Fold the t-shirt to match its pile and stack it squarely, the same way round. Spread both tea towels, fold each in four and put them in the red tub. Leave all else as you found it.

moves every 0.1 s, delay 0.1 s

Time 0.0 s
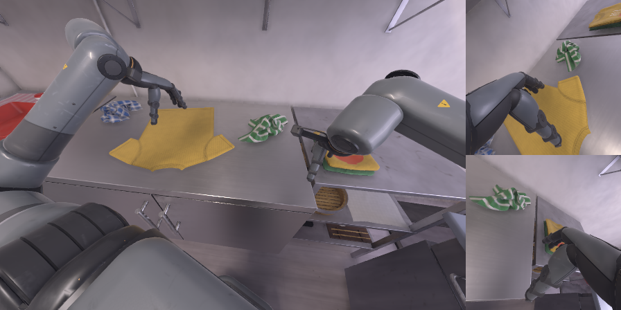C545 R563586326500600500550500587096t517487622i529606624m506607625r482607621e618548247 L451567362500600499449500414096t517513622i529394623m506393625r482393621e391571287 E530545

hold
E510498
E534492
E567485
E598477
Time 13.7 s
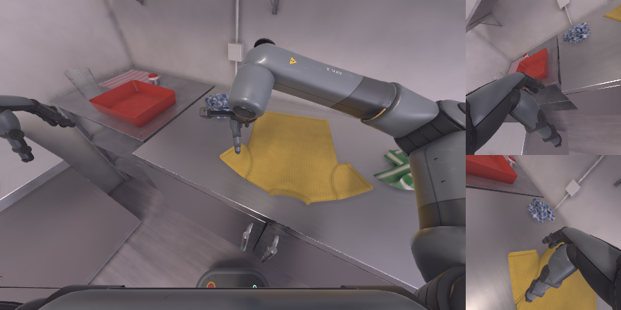C549 R506585344500600500499500600096t517487622i529606623m506607625r482607621e594547303 L392565319501600500499500400096t517513622i529394623m506393625r482393621e377569223 E500549

B510499433
B509499439
L499500499 B508499444
B508499450
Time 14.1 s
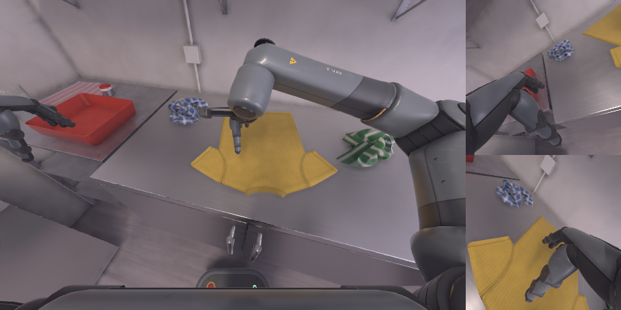C549 R506585344500600500499500600096t517487622i529606623m506607625r482607621e592547304 L392565319501600500499500400096t517513622i529394623m506393625r482393621e377569219 E500549

B507499456
R499500500 B506499463
L500500499 B504499471
B503499478
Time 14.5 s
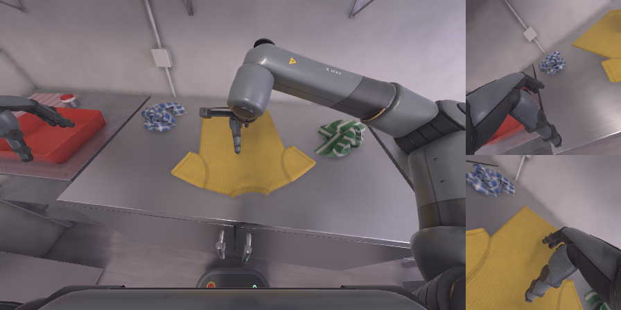C549 R506585344500600500499500600096t517487622i529606623m506607625r482607621e593547304 L391565319500600500499500400096t517513622i529394623m506393625r482393621e377569221 E500549

R499499499 L499500498 B502499486
L498499498 B501499493
R499500500
hold
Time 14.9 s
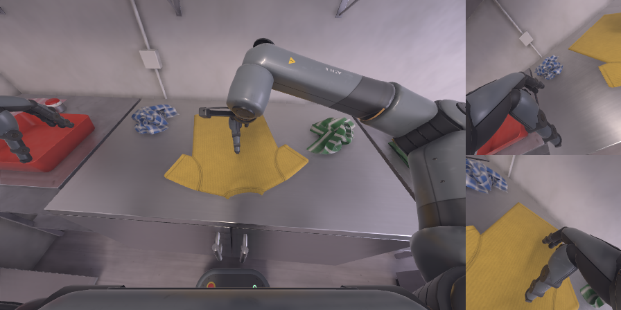C549 R505585344500600500499500600096t517487622i529606623m506607625r482607621e594547303 L391565318501600500500500400096t517513622i529394623m506393625r482393621e377570222 E500549

hold
L501500500
hold
hold
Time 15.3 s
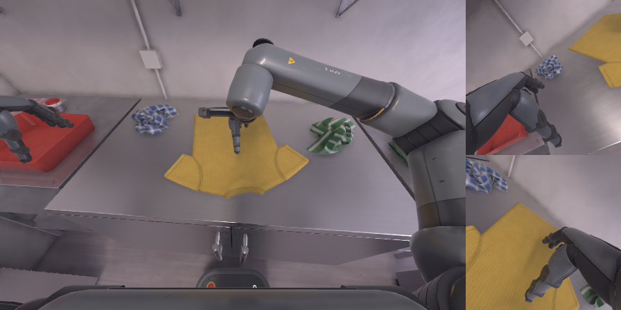C549 R505585344500600500499500600096t517487622i529606623m506607625r482607621e594547303 L391565318501600500499500400096t517513622i529394623m506393625r482393621e377570222 E500549

hold
B500500500
R499501499499500501500
R495503496498500504500
R491506493496500507500
R487508489493501510500e501505500
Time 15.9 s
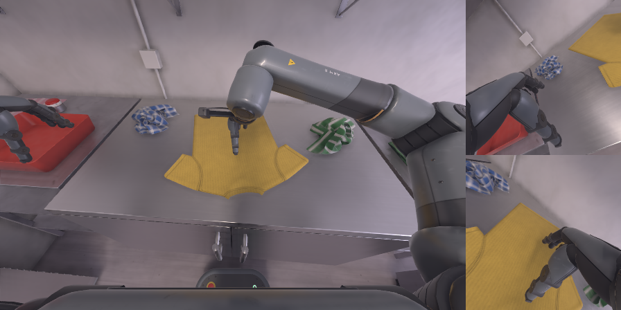C549 R504586343496600498499502600096t517487622i529606623m506607625r482607621e594548303 L391565318501600500499500400096t517513622i529394623m506393625r482393621e377570222 E500549

R482509486491501514500e504506499
R478509482488502518500e505509498
R475508479485503520500e504513497
R472505476482505524500e505516496
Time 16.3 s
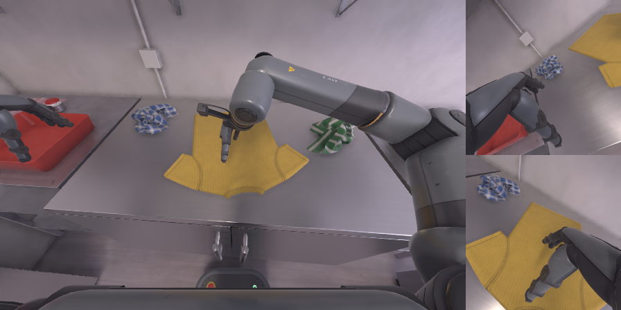C549 R496589336477596486499515599096t517487622i529606623m506607625r482607621e595550303 L391565318501600500499500400096t517513622i529394623m506393625r482393621e377569223 E500549

R469501473479508527500e507518495
R469496473476510529500e507520494
R468487475472512531500e507521493
R470480479467515533500e506521492
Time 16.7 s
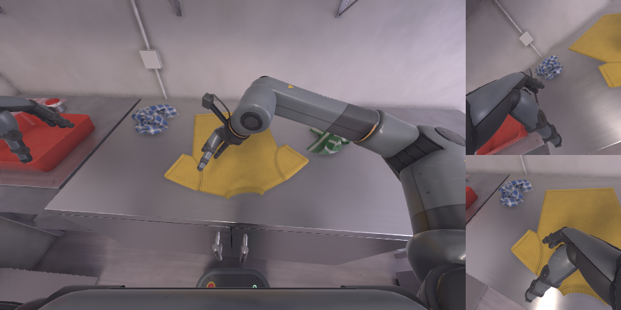C549 R482589324441572463498544590096t517487622i529606623m506607625r482607621e597559301 L391565318501600500499500400096t517513622i529394623m506393625r482393621e377570222 E500549

R474473486463518534500e507524490
R479467495458521535500e508526488
R486462506453523536500e506527487
R494460518449525537500e506529485
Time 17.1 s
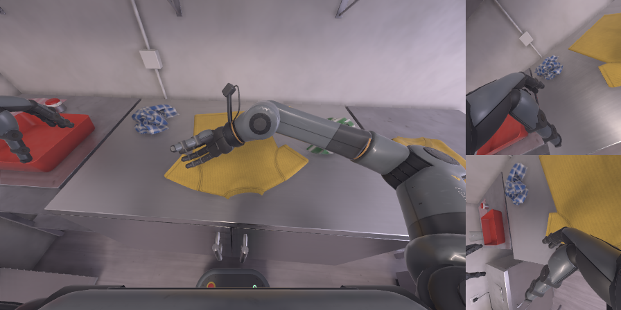C549 R469576318409511460485582556096t517487622i529606623m506607625r482607621e599568297 L391565318501600500499500400096t517513622i529394623m506393625r482393621e377570222 E500549

R503461528446524537500e505531483
R510464534443522538500e501532483
R516471537444519536500e497532484
R520482538445516534500e494535483
